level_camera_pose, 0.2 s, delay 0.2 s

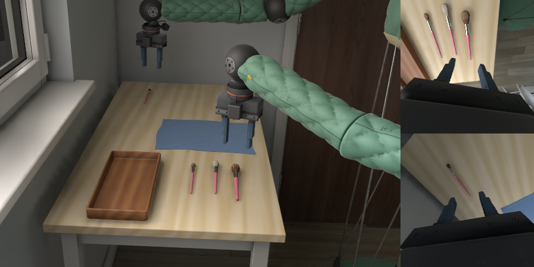R -173 532 1763, 0 100 0, 93 0 -38, 53. L 112 525 1085, 0 100 0, 92 0 -38, 54. Base. Camera 677, 1 42 91, 100 -3 0
R457633691500600500593500462053 L528631521500600500592500462054 B500500500

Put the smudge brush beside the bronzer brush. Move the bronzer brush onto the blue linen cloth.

R452644695500600500600500491040 L530644528500600500600500490040
